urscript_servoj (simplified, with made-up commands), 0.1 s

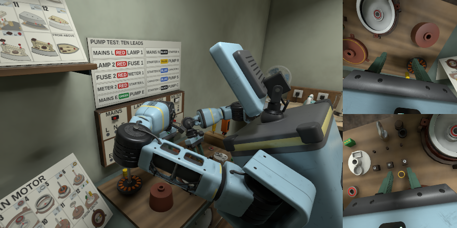R joints 117 27 -103 80 -66 96 -129, 483 -161 56, -47 -1 -88, -1 100 -1, 38. L joints 135 30 -97 99 -74 90 -112, 497 119 197, -1 0 -100, -1 100 0, 70. Torso joints 400. Base. Camera -31 664 651, 63 -70 -33, -74 -67 1
right: servoj([2.0486, 0.4728, -1.7987, 1.3905, -1.1486, 1.6685, -2.2591])
right: rq_move(168)
left: servoj([2.3536, 0.5245, -1.6952, 1.7211, -1.2947, 1.5623, -1.9495])
left: rq_move(94)
set_torso([0.400])
set_base([0.000, 0.000, 0.0000])

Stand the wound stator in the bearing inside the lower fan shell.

right: servoj([2.0583, 0.4752, -1.7949, 1.3958, -1.1458, 1.6739, -2.2548])
left: servoj([2.3922, 0.5723, -1.7344, 1.5872, -1.2761, 1.5905, -1.9594])
left: rq_move(184)
set_torso([0.397])
